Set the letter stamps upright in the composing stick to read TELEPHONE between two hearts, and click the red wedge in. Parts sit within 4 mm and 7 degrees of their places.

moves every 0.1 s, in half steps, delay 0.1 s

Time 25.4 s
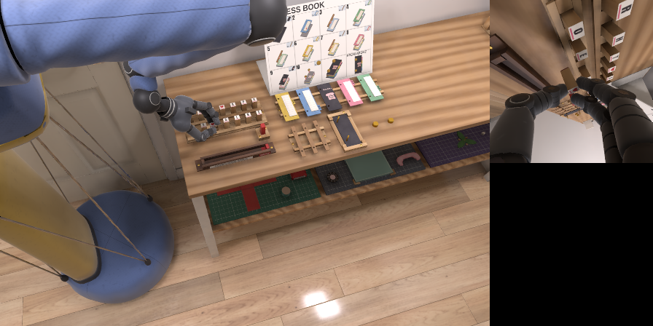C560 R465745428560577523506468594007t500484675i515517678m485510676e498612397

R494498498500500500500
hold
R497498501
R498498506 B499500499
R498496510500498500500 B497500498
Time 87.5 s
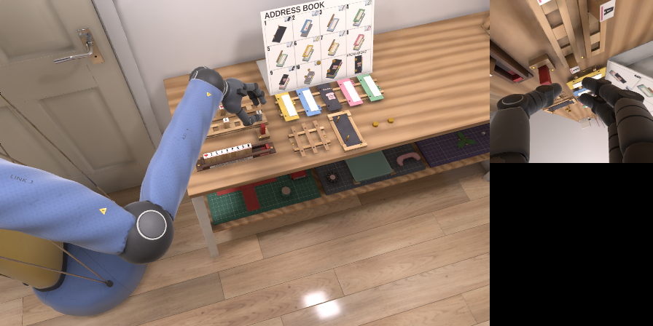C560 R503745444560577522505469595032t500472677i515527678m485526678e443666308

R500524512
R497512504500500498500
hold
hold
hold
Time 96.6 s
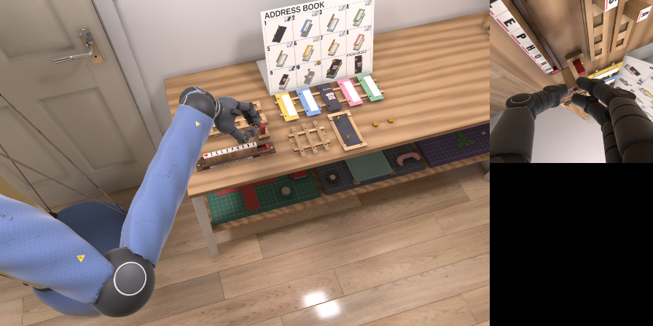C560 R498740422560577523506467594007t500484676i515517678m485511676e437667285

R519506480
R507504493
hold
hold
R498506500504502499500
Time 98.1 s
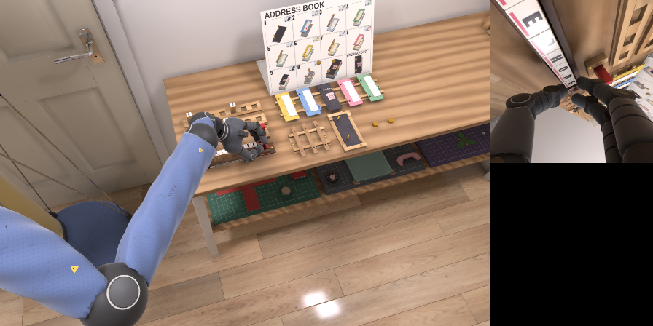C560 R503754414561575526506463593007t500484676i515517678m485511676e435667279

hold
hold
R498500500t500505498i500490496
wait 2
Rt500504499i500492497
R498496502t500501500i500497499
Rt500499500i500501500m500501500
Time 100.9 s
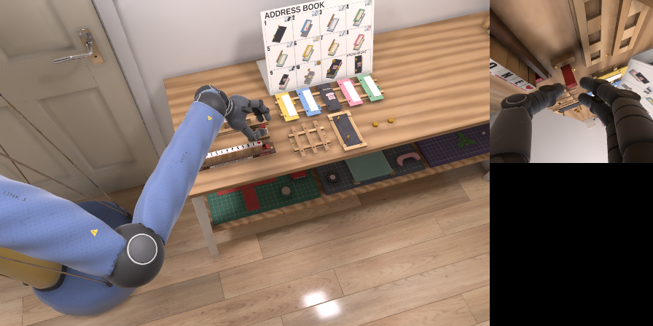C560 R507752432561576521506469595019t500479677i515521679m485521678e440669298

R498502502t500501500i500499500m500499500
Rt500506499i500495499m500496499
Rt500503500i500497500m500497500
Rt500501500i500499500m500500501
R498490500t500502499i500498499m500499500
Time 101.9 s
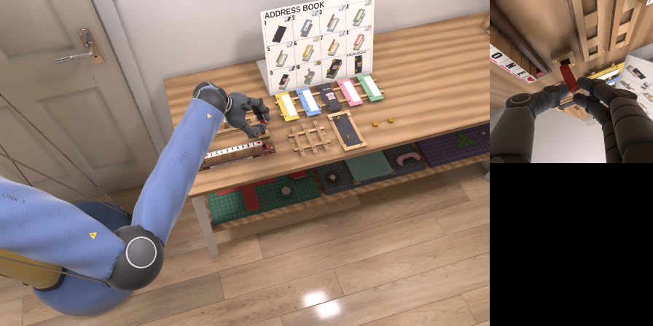C560 R507745431561576521506468595008t500485675i515518678m485513676e439669297

R501460434504498503500
R500476443
R499492462
R501500478500500500500
R499502492
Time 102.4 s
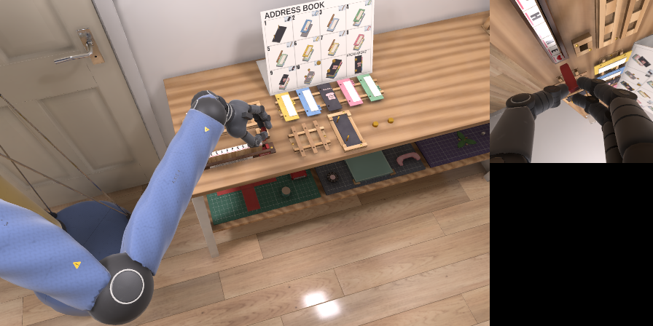C560 R507738417560576524505467594007t500485675i515518678m485512675e437665283

hold
hold
hold
R500508500506498501500
R502518500510498499500
R502526498
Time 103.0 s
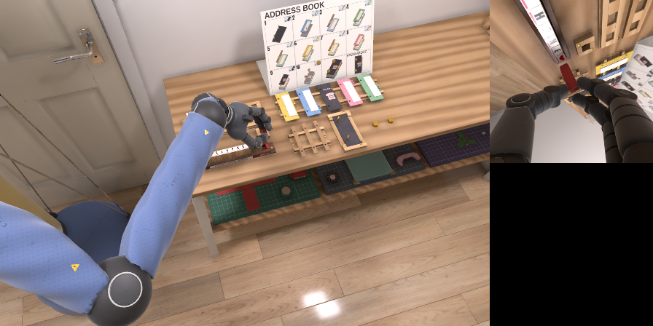C560 R507740416560576525505465594007t500485675i515518678m485512675e437665281

R498528500
R496530499
R496528499
R496524499e500500498
R496518501
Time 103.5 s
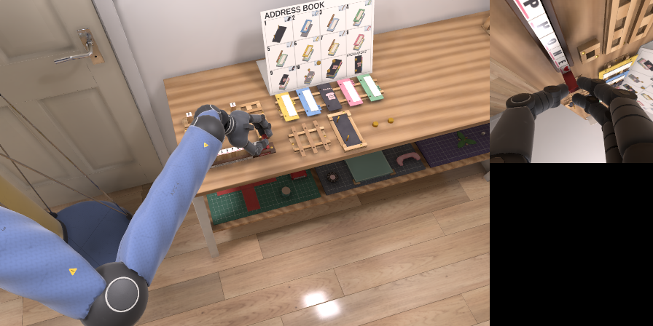C560 R507748416560575527505463593007t500485675i515518678m485512675e435667279

R498512502
R496510501
R498504502
hold
hold
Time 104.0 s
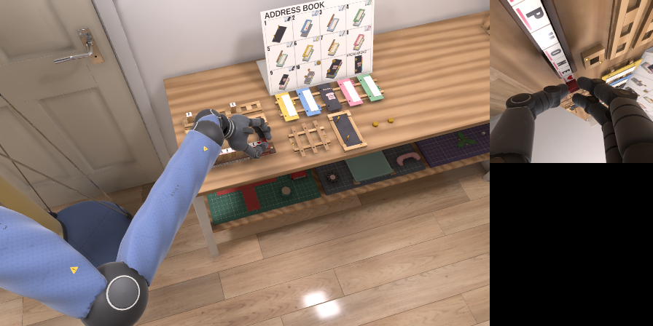C560 R507751416560575527505463593007t500485675i515518678m485512675e435667279

Rt500503499i500493498
Rt500501499i500498499
Rt500499500i500501500m500501500
Rt500498500i500502500m500502500
Rt500496500i500503500m500504500
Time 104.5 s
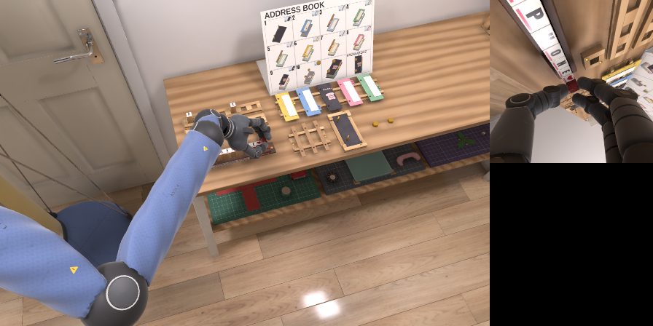C560 R507751416560575527505463593008t500485675i515518678m485512675e435667279

Rt500495500i500504500m500505500
Rt500494501i500504500m500507502
Rt500495501i500502500m500507502
Rt500496501
R498486502m500504501
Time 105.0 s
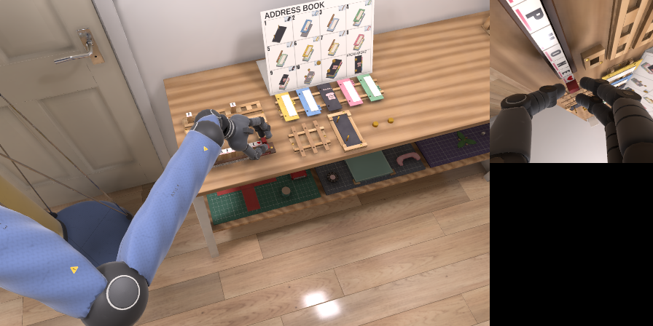C560 R507752416560575527505463593020t500479676i515523678m485518676e435667279

R498474502
R498466502
R498466500
R499472496498500500500
R500482488496500499500
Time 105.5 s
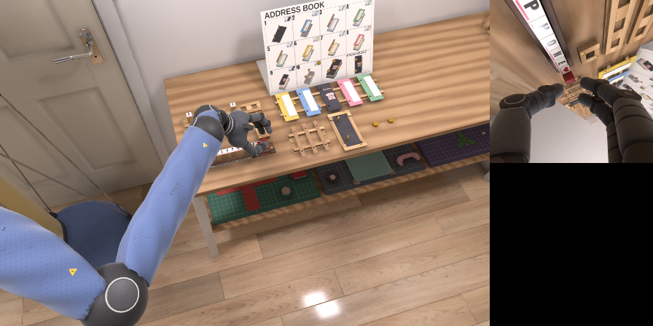C560 R507746416560575528505462593025t500476676i515523678m485523678e435666279

R499492478492502499500
R500498472490502499500e505490495
R499504480492500499500
R499506490494500499500
hold
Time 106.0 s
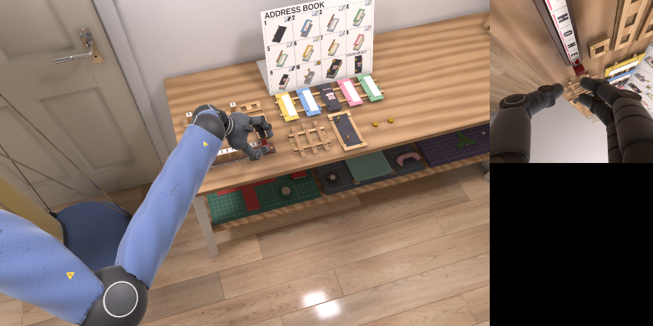C560 R508744410561576523505468595025t500476676i515523678m485523678e436664277

R498500502
hold
hold
R498502502
R498506502
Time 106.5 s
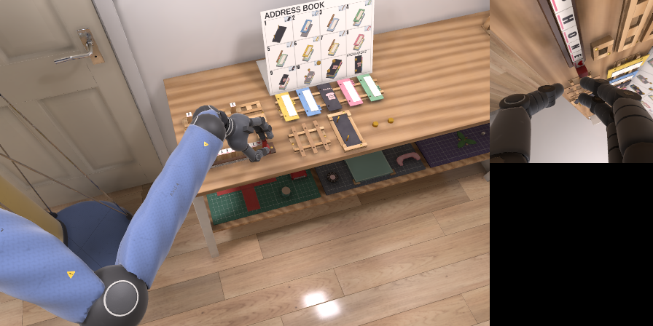C560 R508745409561576522505469595025t500476676i515523678m485523678e436664277

R498508502
R500506500
R498508500
R498512498
R498516498
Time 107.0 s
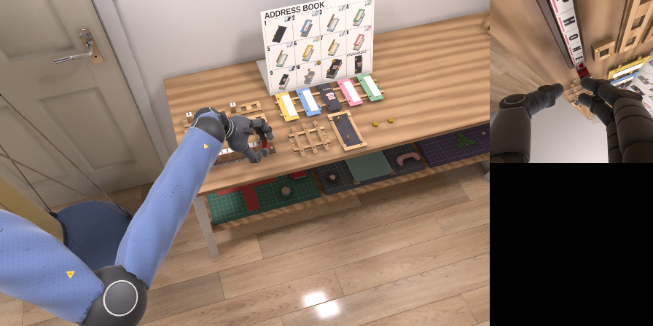C560 R508747410561576522505469595025t500476676i515525678m485523678e435665277

R500520498
hold
Ri500497501
R498516500i500497502
Ri500496502
R498514500t500494500i500502502m500506500
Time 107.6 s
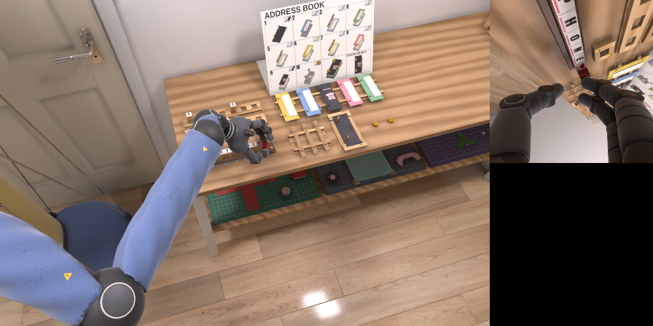C560 R508748409561576523505467594026t500476676i515525677m485523678e435665276

R498500500t500485500i500512502m500514500
R496482499t500478500i500524502m500522500
R492454501t500482500i500528501m500519500
R478428499t500489500i500515499e505488497
R456422498i500503499e501492492
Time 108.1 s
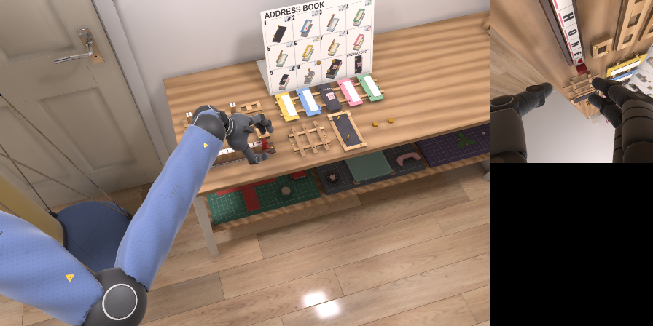C560 R508744409560576522505469595064t500456676i515544679m485541678e435665276

R436428497i500497499e495504493
R422440495e490514497
R416450495e488518502
R412458496e486524510
R412466496e487528518
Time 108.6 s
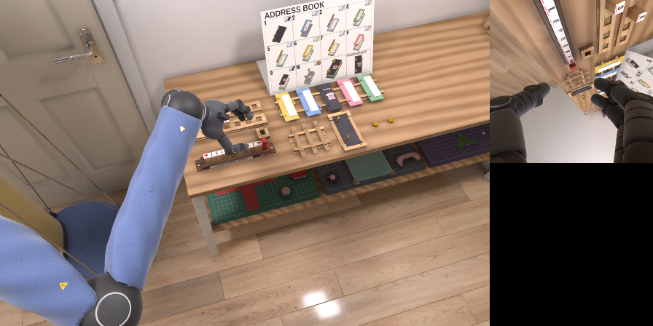C560 R489726408561576522504469595072t500452676i515547678m485546678e433666274

R420474497e493526525
R432478499e508504527
R452488499e519484521
R468494498498502502500e520478515
R484496500e515486508
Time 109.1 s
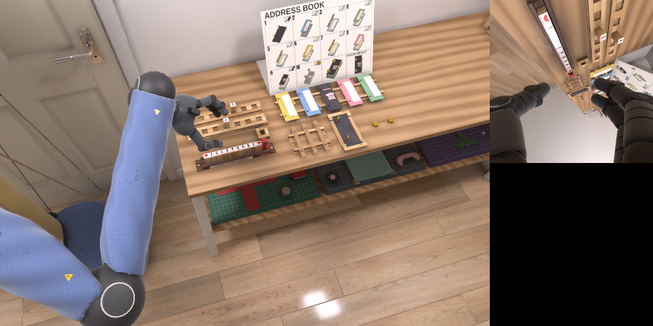C560 R473720407561576523504468595072t500452676i515547678m485546678e433669279

R492496501
hold
hold
hold
hold
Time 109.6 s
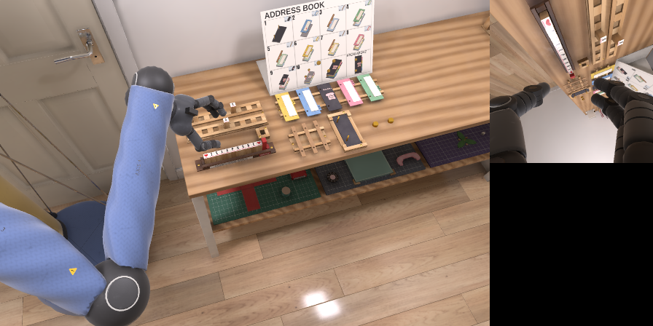C560 R471720407561576522505469595072t500452676i515547678m485546678e435667281

R495496503
R494496503
hold
hold
hold
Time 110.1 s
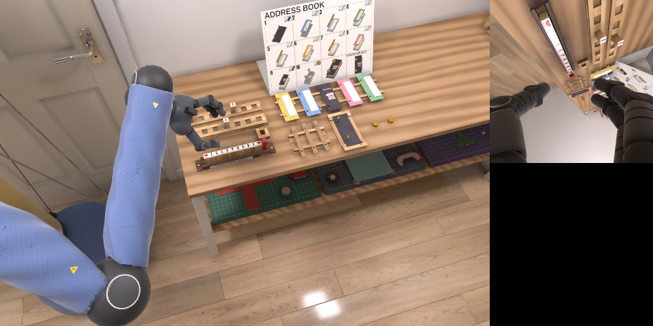C560 R471720407561576522505469595072t500452676i515547678m485546678e436667282

hold
hold
hold
hold
hold
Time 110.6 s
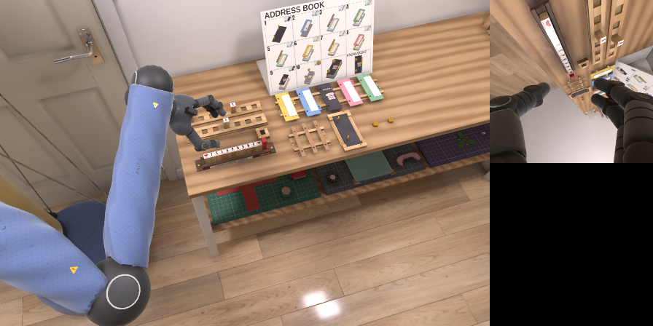C560 R471720407561577522505469595072t500452676i515547678m485546678e436667282

hold
hold
hold
hold
hold
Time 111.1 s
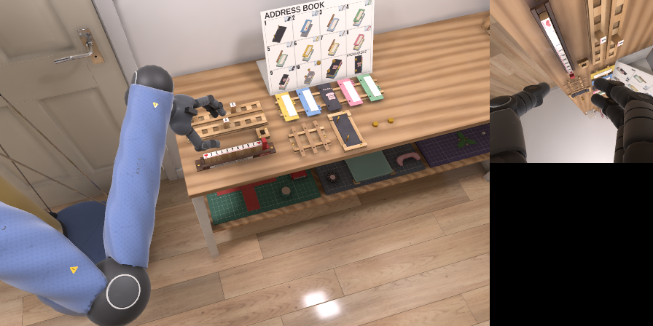C560 R471720407561577522505469595072t500452676i515547678m485546678e436667282

done
